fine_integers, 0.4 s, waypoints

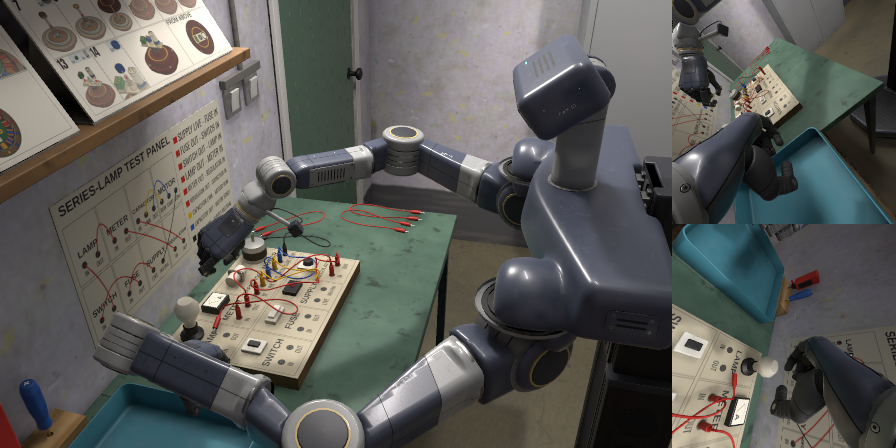R 688 -35 202, 45 -17 -88, 36 93 0, 13, tips 17 26 106, 18 65 106, 6 43 74, -10 40 65, -21 39 59. L 554 259 162, 0 0 -100, 9 100 0, 15, tips 17 -26 106, 18 -67 108, 7 -44 74, -10 -40 66, -21 -39 60. Base. Camera 115 840 874, 29 -82 -50, -95 -30 -5
68770,-3479,20200,4847,26006,-1218,1301,1679,2605,10577,1766,6485,10650,646,4328,7386,-980,4029,6544,-2102,3893,5896,55411,25946,16226,1435,31380,-32,1451,1723,-2602,10613,1755,-6732,10751,657,-4373,7395,-1017,-3975,6629,-2106,-3867,5986,0,0,0

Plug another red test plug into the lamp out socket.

69633,-4216,19561,9841,26553,-1582,0,1865,3740,10298,1972,5393,10314,674,4317,7090,-978,4021,6315,-2118,3933,5725,55400,25932,16240,1438,31383,-29,1474,1652,-2615,10610,1757,-6726,10756,658,-4363,7335,-1026,-3998,6555,-2073,-3860,5991,-9,4,4
